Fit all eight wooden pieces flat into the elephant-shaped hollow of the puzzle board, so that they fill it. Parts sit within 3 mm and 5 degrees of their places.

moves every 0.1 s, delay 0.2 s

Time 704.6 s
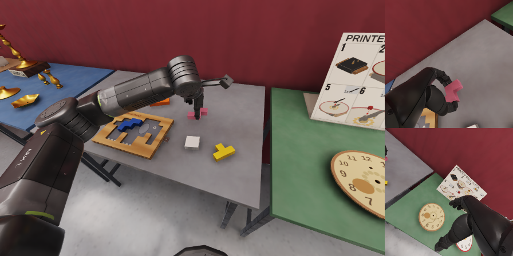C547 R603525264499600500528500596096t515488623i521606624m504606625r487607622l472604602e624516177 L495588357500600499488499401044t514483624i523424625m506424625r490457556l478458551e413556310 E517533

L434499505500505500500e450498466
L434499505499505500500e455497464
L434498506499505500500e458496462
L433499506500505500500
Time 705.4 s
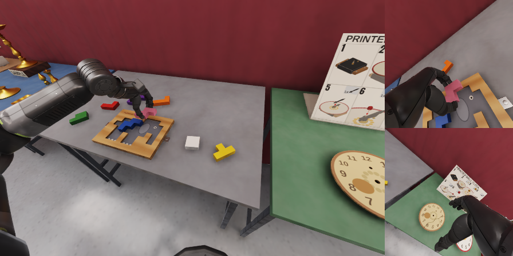C547 R604525264500600500528500596096t515488623i521606624m504606625r487607622l472604602e624516178 L443589361500600498473499404044t514483624i523424625m506424625r490457556l478458551e380554282 E517533

L452507503500504500500
L470510502
L486510501
L495509500
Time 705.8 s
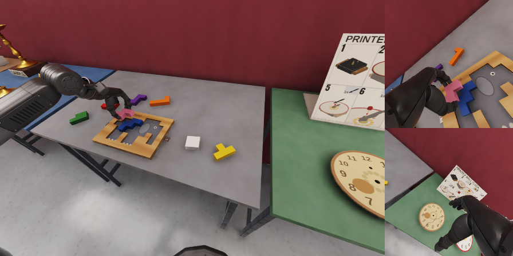C547 R604525264500600500528500596096t515488623i521606624m504606625r487607622l472604602e624516178 L421591363501600498467499406044t514483624i523424625m506424625r490457556l478458551e375553273 E517533

L500506499
L501503499500501500500
L501501499
hold
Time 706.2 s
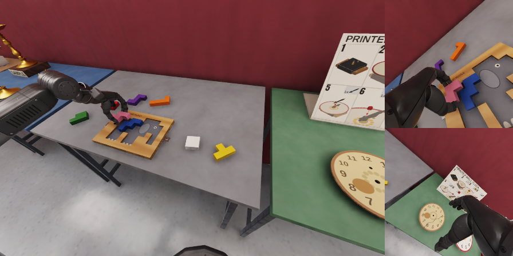C547 R604525264500600500528500596096t515488623i521606624m504606625r487607622l472604602e624516178 L419595363501600498467499406044t514483624i523424625m506424625r490457556l478458551e374553272 E517533

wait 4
L501499499
hold
L501499499
hold
